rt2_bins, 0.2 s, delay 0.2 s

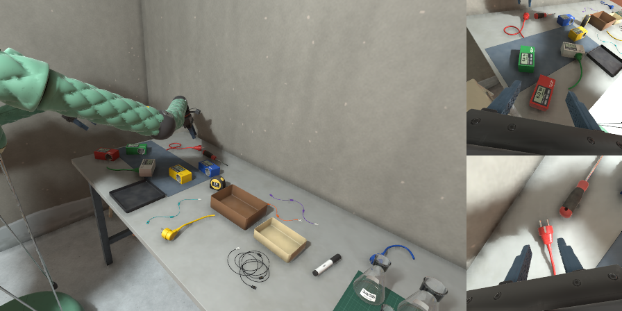R 1018 -226 100, 19 -34 -92, -87 -49 0, 46. L 636 173 181, 35 -72 -61, -90 -44 1, 79. Base. Camera -175 -1043 674, 82 37 -44, 45 -89 7

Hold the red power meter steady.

0 129 125 110 129 129 126 149 128 128 128 128 128 128 72 128 128 128
